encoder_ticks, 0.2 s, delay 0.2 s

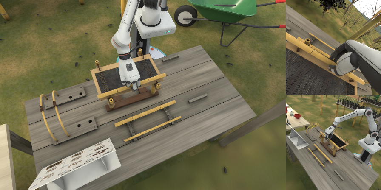R joints 38 29 93 -127 -43 119, 642 -322 220, 0 0 -100, 100 8 0, 18, tips 21 48 176, 34 87 178, 9 87 178, -15 61 79, -31 59 72. Torso joints 504. Base. Camera 1233 -508 1189, -45 20 -87, 31 95 6
2481,2373,3110,608,1557,3401,18,21,48,176,34,87,178,9,87,178,-15,61,79,-31,59,72,504,0,0,2048

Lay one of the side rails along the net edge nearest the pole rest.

2480,2383,3114,617,1570,3383,3,22,71,168,31,75,174,8,75,173,-15,62,79,-31,59,72,505,0,0,2048
